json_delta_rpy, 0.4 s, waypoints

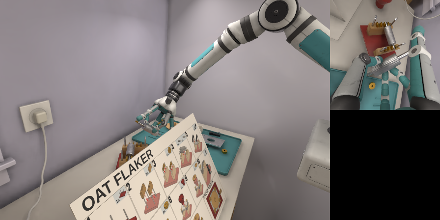R 665 242 910, 5 68 -73, 96 -23 -15, 26, tips 0 -22 146, 95 -31 143, 10 18 145, -11 17 145, -89 -29 145. Base. Camera 166 722 1259, 62 -70 -36, -73 -68 4

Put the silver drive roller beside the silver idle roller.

{"arm": {"position": {"x": -27.3, "y": 26.2, "z": 17.0}, "rotation": {"roll": 6.8, "pitch": 14.9, "yaw": -26.4}, "grip": 0.07, "thumb": {"thumb_x": -1.0, "thumb_y": 23.0, "thumb_z": -14.0}, "index": {"index_x": 4.7, "index_y": -1.5, "index_z": -3.5}, "middle": {"middle_x": 1.0, "middle_y": -14.0, "middle_z": -5.0}, "ring": {"ring_x": 1.9, "ring_y": -18.0, "ring_z": -8.9}, "little": {"little_x": -0.6, "little_y": 0.2, "little_z": 0.2}}, "base": {"forward": 0.1, "left": 0.0, "turn_left": 0.0}}
